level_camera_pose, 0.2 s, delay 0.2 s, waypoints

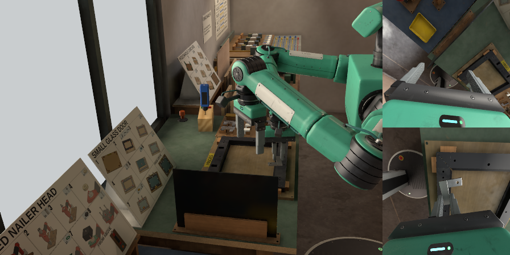R 285 733 1336, 0 100 1, -100 0 5, 17. L 138 513 1037, 1 100 0, -33 0 94, 110. Base. Camera 821, -2 41 91, 100 6 0
R571683584500600501400500505017 L535628509501600500467500594110 B500500500

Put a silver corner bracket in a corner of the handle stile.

R571688571499600500403499523000
